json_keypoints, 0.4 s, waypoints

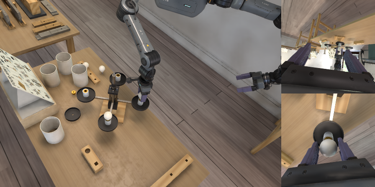R 548 -9 223, 0 0 -100, -83 -56 0, 55. L 312 499 349, 7 -78 -62, 100 9 0, 94. Base. Camera 1275 128 1145, -62 -13 -77, -34 93 12
{"right": {"points": [547.2, -8.4, 342.7, 578.7, 11.9, 222.8, 516.7, -29.9, 222.7]}, "left": {"points": [303.9, 592.6, 423.8, 368.9, 503.9, 349.4, 255.5, 493.8, 349.3]}, "base": [0.0, 0.0, 0.000]}

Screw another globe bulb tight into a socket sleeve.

{"right": {"points": [547.0, -7.5, 342.5, 549.9, 28.7, 222.2, 544.7, -45.8, 222.8]}, "left": {"points": [304.1, 592.2, 423.8, 369.2, 503.5, 349.3, 255.7, 493.4, 349.3]}, "base": [0.1, 0.0, 0.000]}
